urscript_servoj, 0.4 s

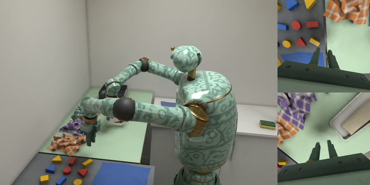R joints 115 23 -109 90 -109 87 66, 561 -96 103, 9 1 -100, -44 -90 -4, 25. L joints 125 28 -125 85 -91 79 10, 586 184 113, 3 0 -100, -27 -96 0, 26. Torso joints 228. Base. Camera 208 1188 857, 13 -91 -40, -99 -15 3
servoj([1.9991, 0.3986, -1.9006, 1.5762, -1.9068, 1.5236, 1.1592]) # right
rq_move(198) # right
servoj([2.1784, 0.4844, -2.1869, 1.4884, -1.5874, 1.3830, 0.1674]) # left
rq_move(195) # left
set_torso([0.228])
set_base([0.000, 0.000, 0.0000])

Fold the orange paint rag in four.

servoj([1.9356, 0.1569, -1.9028, 1.2858, -1.8286, 1.5432, 0.8016]) # right
servoj([2.0930, 0.3903, -2.1716, 1.3461, -1.5704, 1.3779, 0.0472]) # left
